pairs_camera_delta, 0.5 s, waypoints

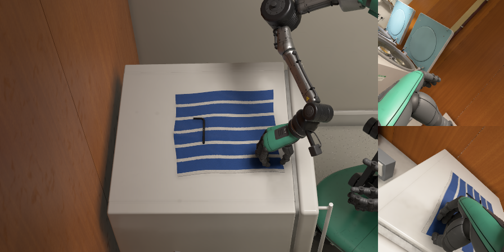R 243 100 1780, 6 60 80, -100 5 4, 27, tips 15 26 124, 21 68 125, 4 68 125, -12 69 122, -28 71 109. L 406 120 1482, -89 -34 29, 44 -55 71, 96, tips 15 12 123, 21 -106 124, 4 -106 125, -13 -107 122, -28 -104 102. Camera 1518, -6 -59 -80

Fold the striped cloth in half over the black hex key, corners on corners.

R: position x=-1 y=+2 z=+2 rotation rx=+0.0 ry=+0.1 rz=-0.1 grip=-12 thumb thumb_x=+1 thumb_y=+12 thumb_z=-3 index index_x=+0 index_y=-5 index_z=-1 middle middle_x=+0 middle_y=-2 middle_z=-1 ring ring_x=+0 ring_y=-4 ring_z=+0 little little_x=+0 little_y=-5 little_z=+0 | L: position x=+0 y=+0 z=+0
